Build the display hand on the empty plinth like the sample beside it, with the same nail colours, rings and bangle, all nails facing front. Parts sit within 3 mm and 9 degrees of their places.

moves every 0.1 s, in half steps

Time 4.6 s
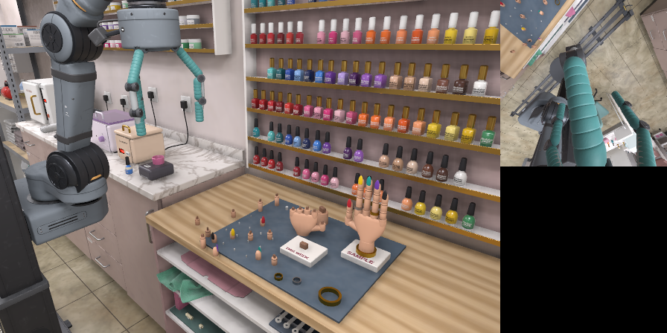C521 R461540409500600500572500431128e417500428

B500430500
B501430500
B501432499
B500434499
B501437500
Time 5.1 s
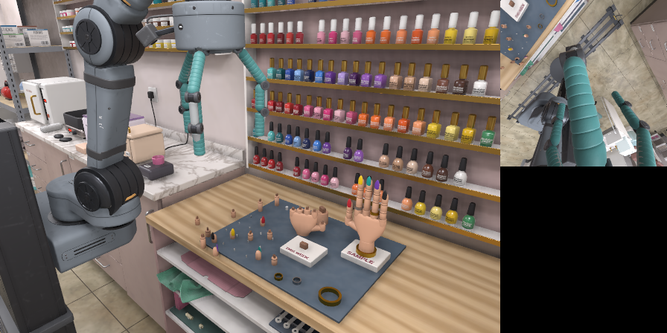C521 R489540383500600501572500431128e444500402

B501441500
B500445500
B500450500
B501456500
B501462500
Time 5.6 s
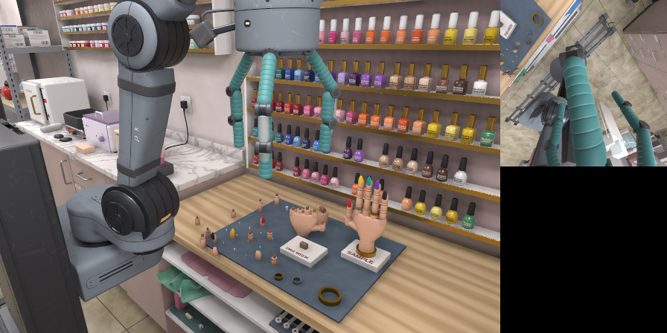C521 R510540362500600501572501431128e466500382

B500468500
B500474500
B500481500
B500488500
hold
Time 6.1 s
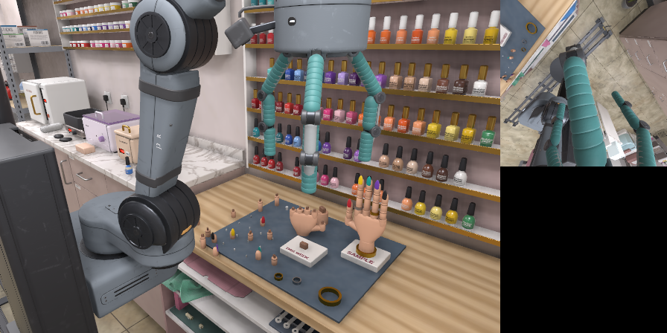C521 R520540353500600501572501431128e476500373

hold
hold
hold
hold
R500508521500496500500
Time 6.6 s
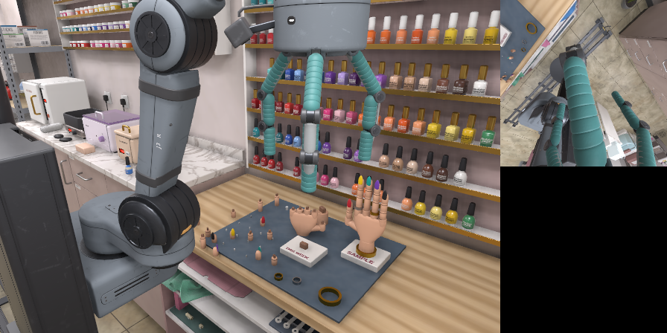C521 R519540353500600500572500431128e475500373

R497518549500492500500
R497528584500486500500
R497538607500482500500
R498542617500482500500
R498542617500482500500
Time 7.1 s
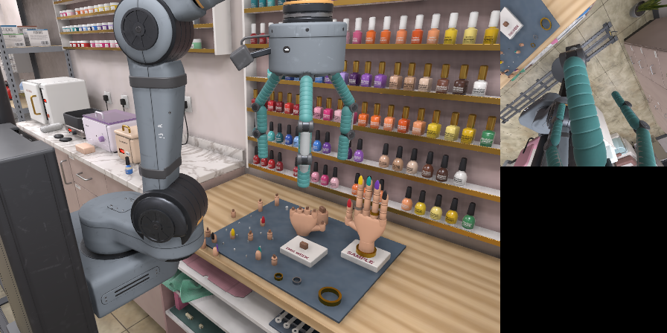C521 R519548377500600500581500441128e465498385

R497542615500480500500
R497542613502480499500
R497540615502480499500
R497540615502482499500
R497542615502482499500
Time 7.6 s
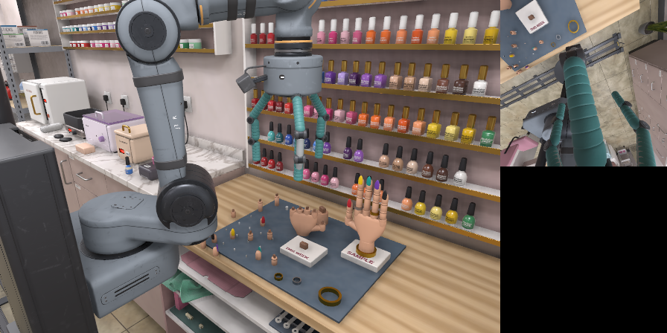C521 R518559405500600500590500456128e462499396

R497542615502480499500
R497540615502480499500
R497540615502480499500
R498542617502480499500
R498542617502480499500
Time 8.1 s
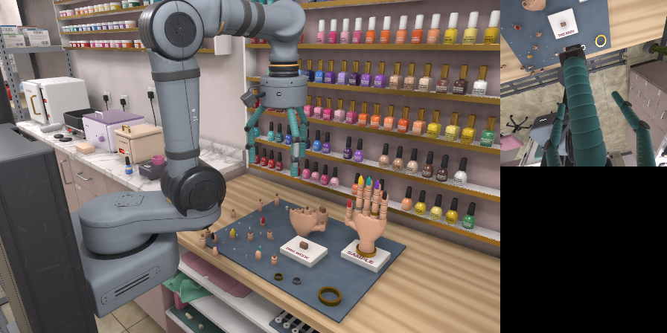C521 R516572441499600499597500475128e468498409

R498542617502480499500
R499542615504480499500
R499542615504482499500
R500540610501482498500
R500530589501484498500
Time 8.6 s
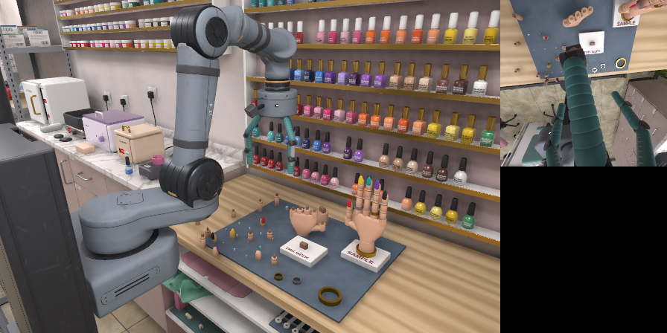C521 R515584472499600499600500493128e477500430

R501520562504490499500
R504510528504496499500
hold
R504498499
hold
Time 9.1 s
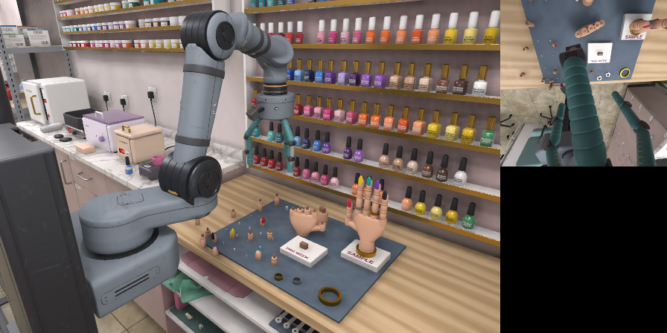C521 R515587481500600500600500497128e479501436

R504500501500498500460
R520496513500496500460
R539494526500494500460
R558506544500490500460
R574522556500484500460
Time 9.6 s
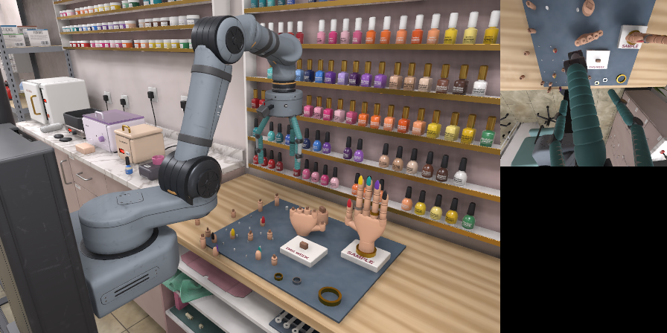C521 R523587487500600500600500503108e486504442

R584540561500480500460
R586554563502476499462
R582568562501472498500
R577578557501472498500
R567588552501472498500
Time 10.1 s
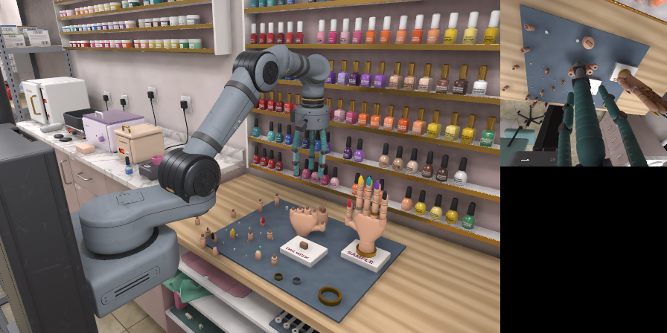C521 R545603503498600499597502526063e505524462

R561594545503474497500
R550596536503478497500
R539592526501482498500
R526576520501486498500
R516556514503492497500
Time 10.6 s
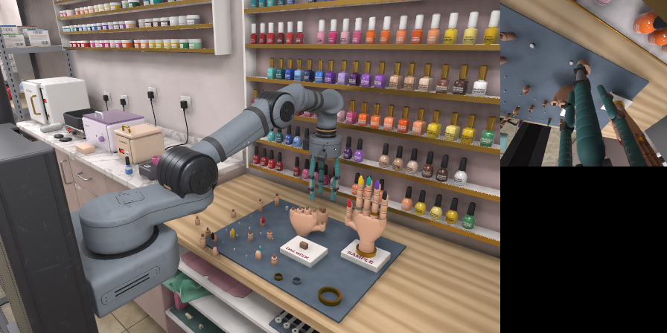C521 R556627512499600499590502544062e515547472

R509530508
hold
hold
hold
hold
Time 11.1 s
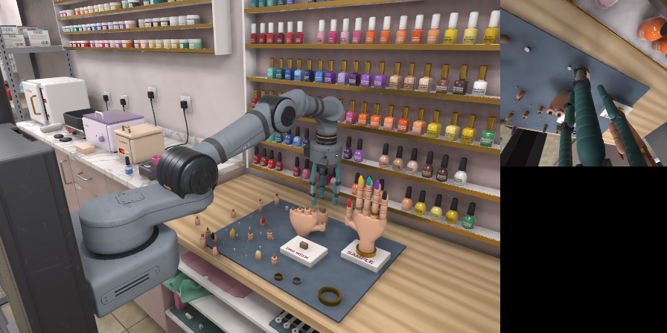C521 R557631513500600500589500545062e515549472

hold
R500528500500502500500
R499558498500506500500
R498568499500506500500
R499562498500506500500
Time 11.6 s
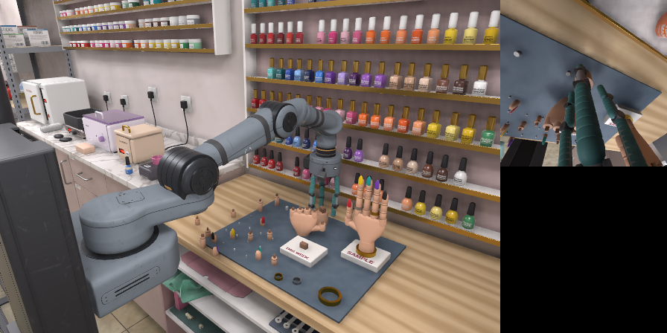C521 R557643512500600500591500542062e516553473

R500540500
R500518500
hold
R500500500500500500471
hold
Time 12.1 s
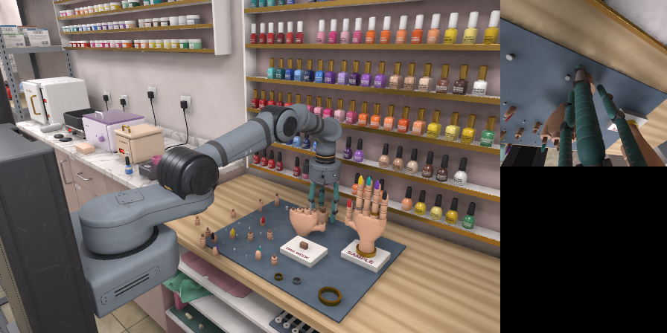C521 R557647512500600500591500541059e516556473

hold
hold
hold
hold
hold
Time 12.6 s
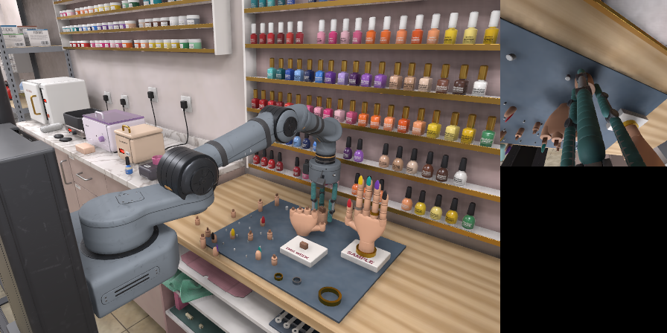C521 R557647512500600500591500541040e516556473

hold
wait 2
R500474500
R499446498500498500500
R495420489500494500500
R489402476500488500500
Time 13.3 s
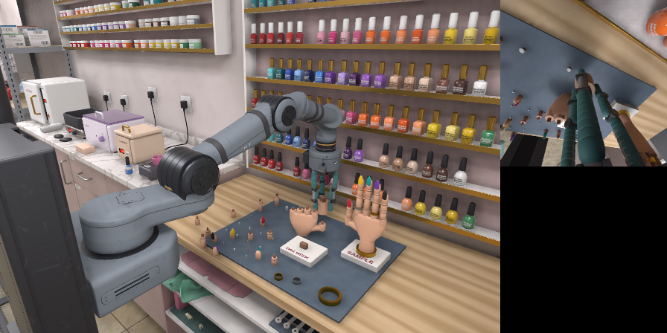C521 R557633511500600501590499544040e515548471

R477398455498482501500
R464406431498480501504
R453430409499478502500e468400416
R446460393499476502500
R444496385499476502500
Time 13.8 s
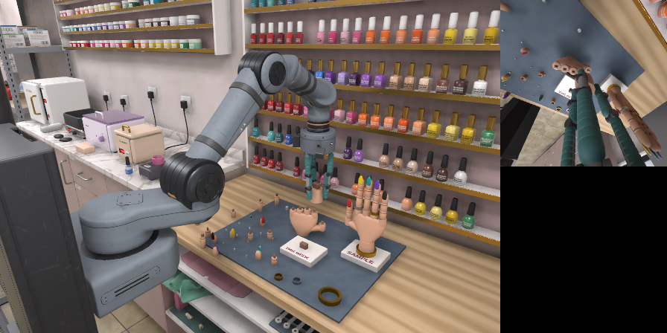C521 R546615488502600501579498561040e506521452

R443526389497478503500
R451552408497482503500
R463568429499484502500
R479568456499488502500
R490556478499494502500
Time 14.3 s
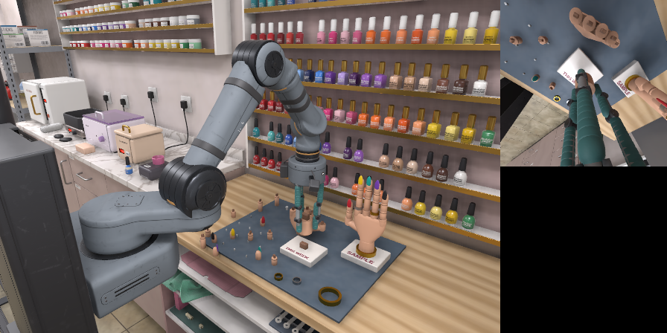C521 R536630469500600500569500572040e504515439

R496532495
R498510501
hold
hold
R499506498501500498500
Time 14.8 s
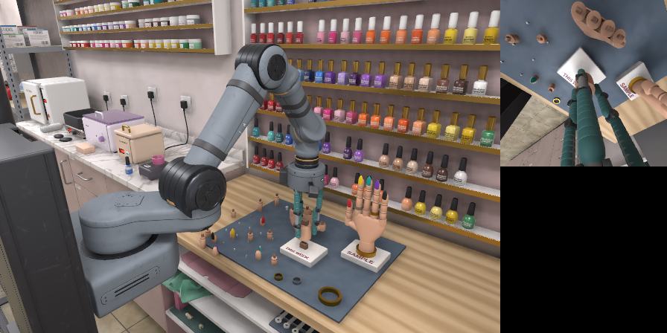C521 R535633468500600500569500572040e506517440

R499512498
R499516498501500498500
R499516498
R500514500
R500514500
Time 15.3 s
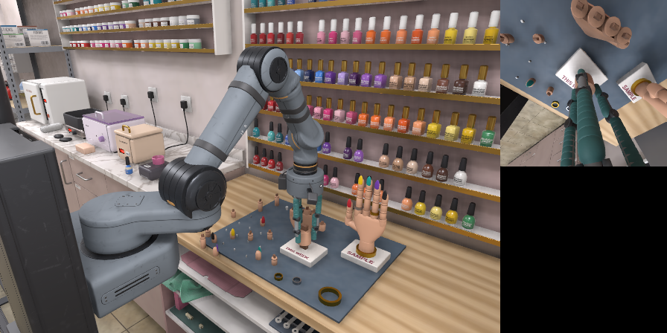C521 R535637468501600501569498572040e506518441

R500516500
R500516500
R501516502
R501514502
R501508502
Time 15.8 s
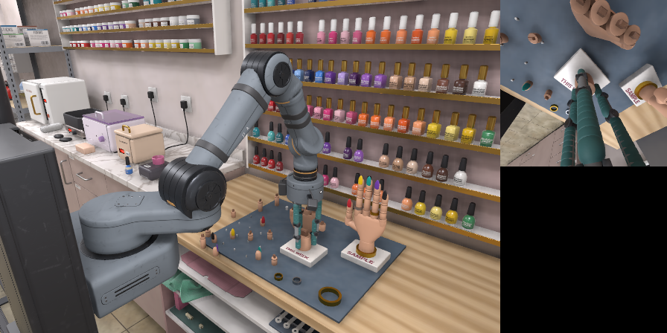C521 R535642468501600501569499572040e508520443

hold
hold
R499500502500500500514
hold
hold
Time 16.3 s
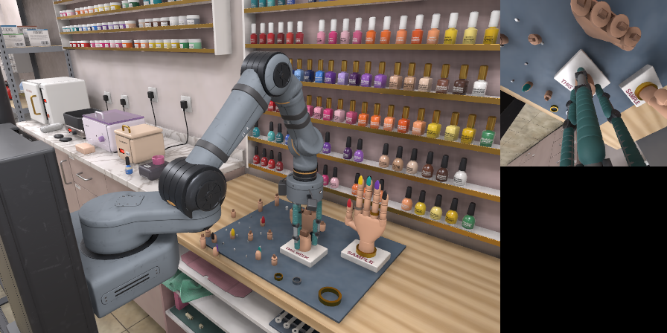C521 R535642468501600500569499572051e508521443

hold
hold
hold
R500488500
R500468500
R501446496
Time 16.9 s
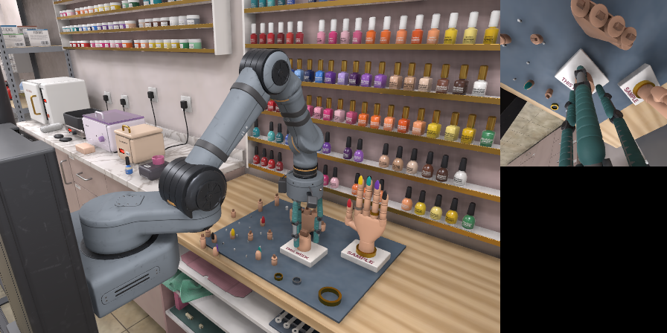C521 R535638468501600501569499572054e507519442

R503428489
R509434464500500500521
R515464427
R519494399499500502500
R524514393
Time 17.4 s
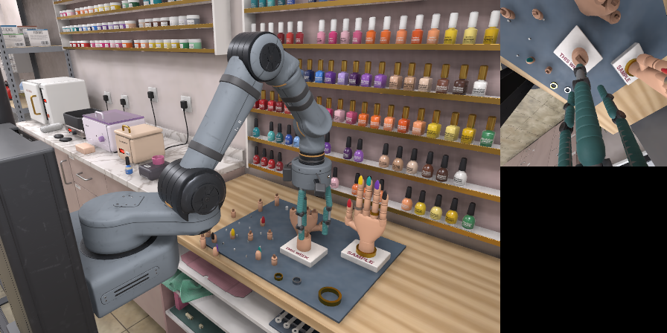C521 R538626454501600501569498572067e503511428

R523526398
R520536401
R517544406
R516550416498500501500
R513548436
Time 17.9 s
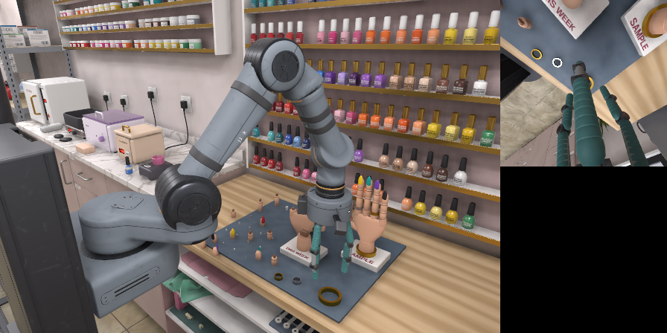C521 R544636427500600501569499572075e512515414

R509544458
R504530476
R502512491
R502502499500500500500
hold
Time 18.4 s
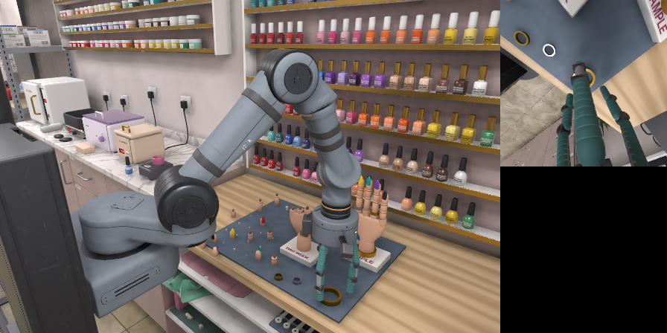C521 R545643421500600500569500572075e516518411

R500500500
R501510502
R499530504
R499536504
R501524502
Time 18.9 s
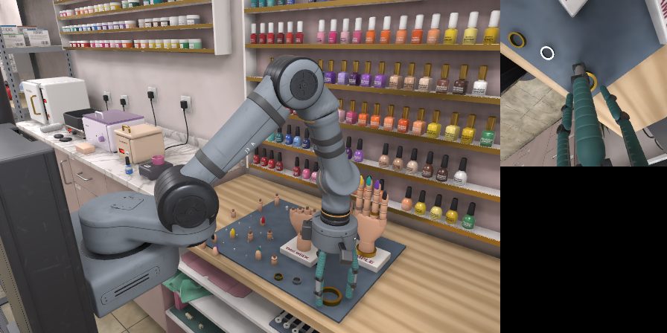C521 R545648421500600500569500572075e519522412

R500510500
hold
R500500500500500500472
hold
hold
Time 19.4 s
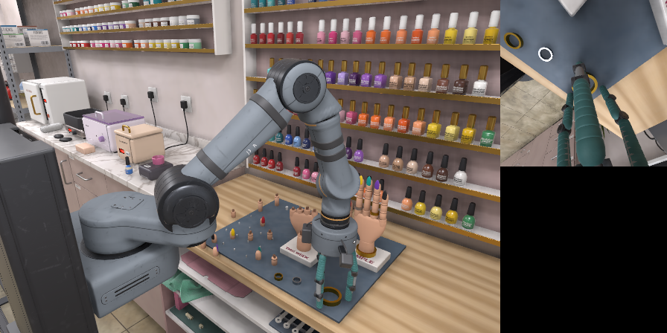C521 R545650421500600500569500572073e520523412

hold
hold
hold
hold
hold
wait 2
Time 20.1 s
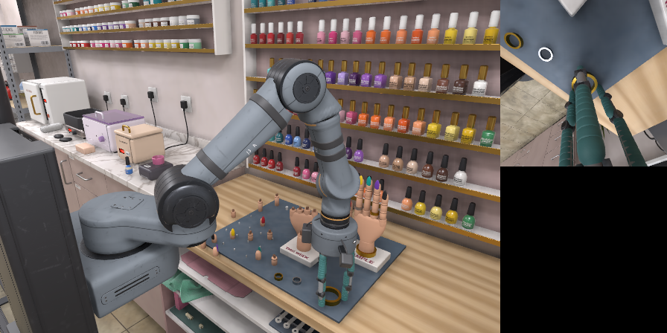C521 R545650421500600500569500572054e520523412

R499478504500504500500
R499454511500508500500
R494436531500522500500
R490430553500540500500
R487434579499556502500
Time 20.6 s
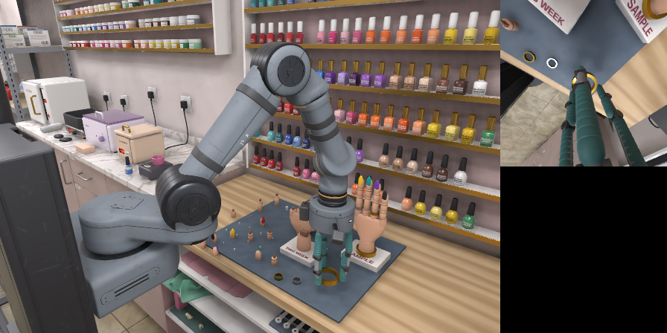C521 R544637428501600501581499559054e512514415

R486442596499568502500
R485456606500574500500
R484468611500574500500
R483482609500566500500
R485494600502554499500
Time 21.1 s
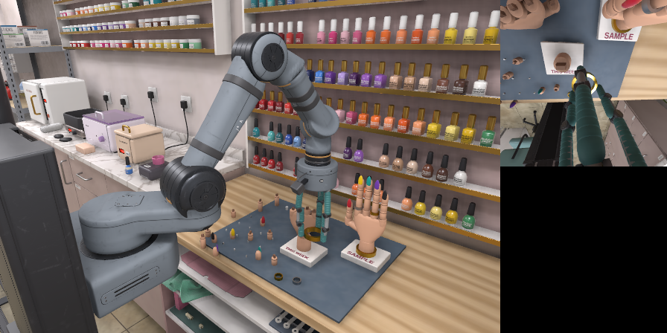C521 R539625457500600499600500497054e504511432

R487504579502538499500
R493508554502524499500
R496506528
R498502509502502499500
hold
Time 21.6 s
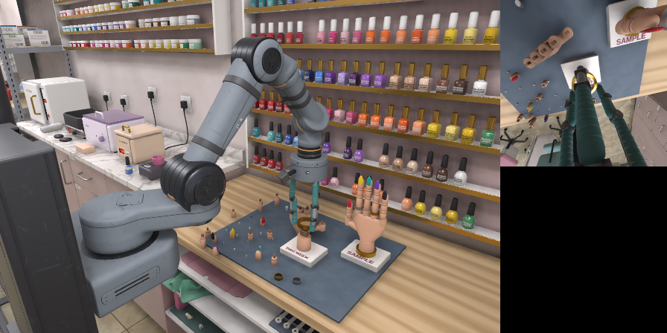C521 R537627470500600500597500477054e503513441

hold
R492510494501500498500
R487522489502500493500
R489526491
R495528497
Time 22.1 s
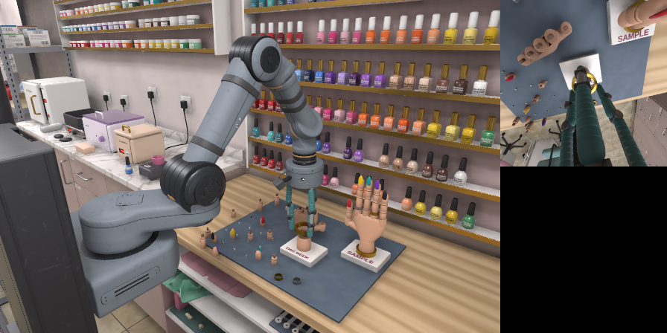C521 R535630468503600501597497477054e503513441

R500534500
R500536500
R500528500
R500520500502500499500
R500518500
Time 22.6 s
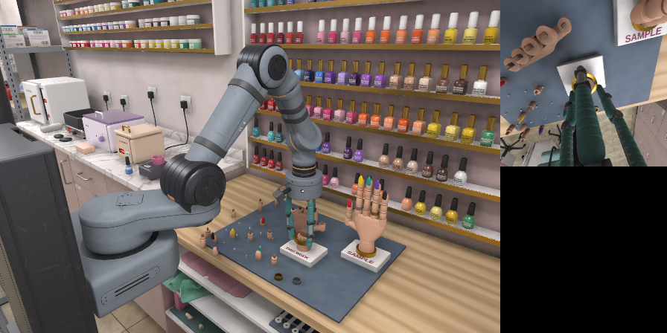C521 R535639468503600501597497476054e507517444

R500516500
R500518500
R500520500
R500518500
R500516500
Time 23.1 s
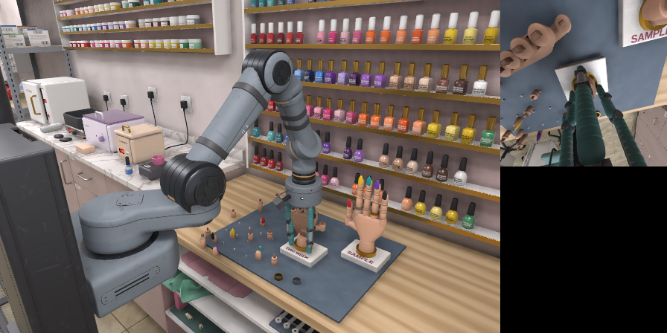C521 R535644468503600502597497476054e509520446

hold
hold
R498504501500500500513
hold
hold
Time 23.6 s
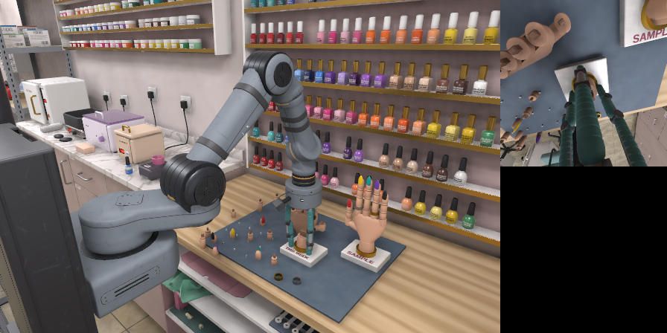C521 R535645468503600501597497476058e509521446

R500502500
hold
hold
R500496500
R500476500
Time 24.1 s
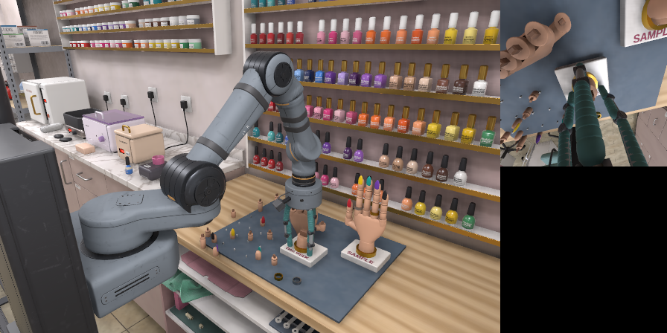C521 R535645468503600502597498476067e509521446

R500452500
R501428502500506500500
R502416506500520500497e464462469
R503432518501552502500
R504456528503582503500
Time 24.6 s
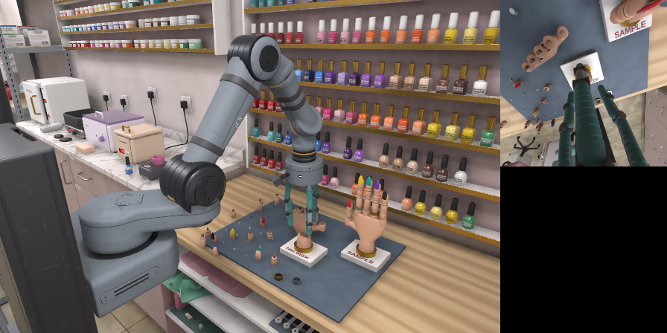C521 R535627469503600502591498458065e502512440

R506474536501594502500
R506482536501596502500
R505488532502596501500
R504490530502596501500
R505492532502596501500
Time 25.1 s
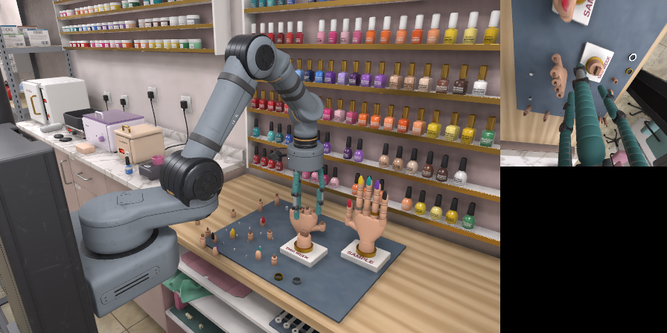C521 R537622479502600501522501402065e500512447

R505494532501596502500
R505496532500596500500
R505496532502596499500
R504498534502596499500
R504500536500596500500
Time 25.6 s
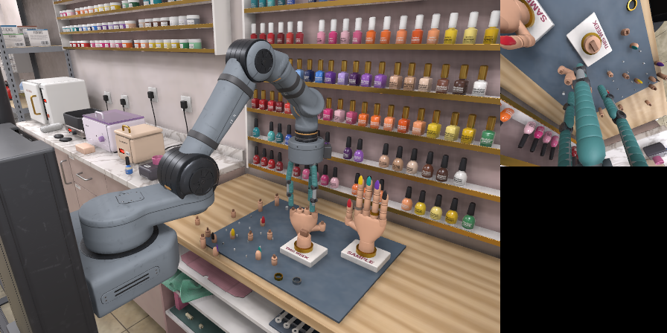C521 R538620488501600500435501424064e500515455

R506504536500590500500
R506506536500582500500
R505510532500566500500
R503512526502546499500
R502508514502524499500
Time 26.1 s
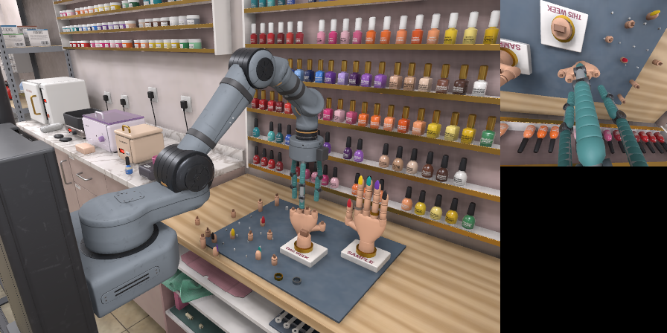C521 R539623497500600500401500483065e501520463

hold
hold
hold
R500500500500500500500
hold
R500514500
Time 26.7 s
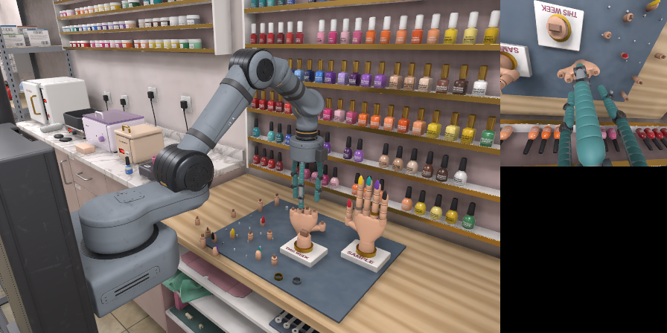C521 R539623497500600500401500487065e501520463

R500542500
R501560502
R501564502
R498550501
R500528500
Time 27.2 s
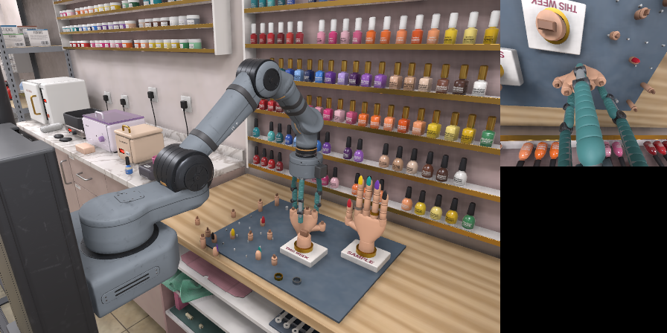C521 R539637497499600500401499487065e505526467

R502510499
hold
R500500500500500500465
hold
hold
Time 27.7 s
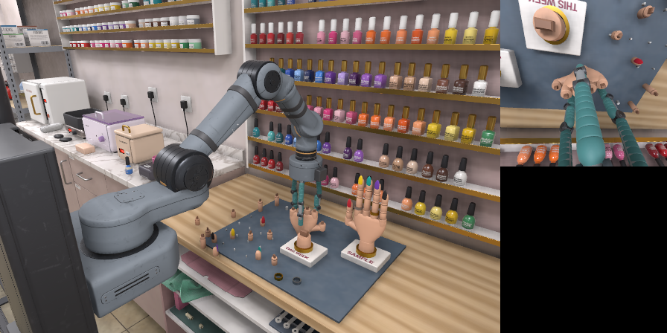C521 R539638497500600500401500487059e505527467

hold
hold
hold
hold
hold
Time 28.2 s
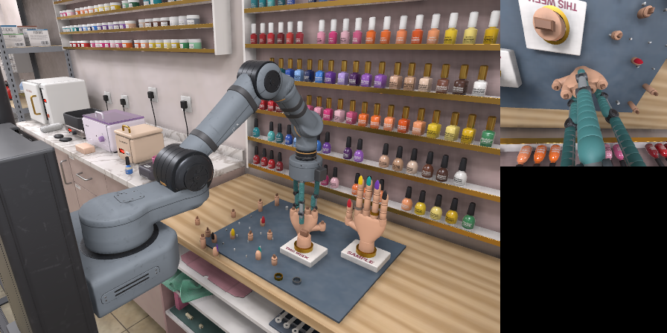C521 R539638497500600500401500487040e505527467

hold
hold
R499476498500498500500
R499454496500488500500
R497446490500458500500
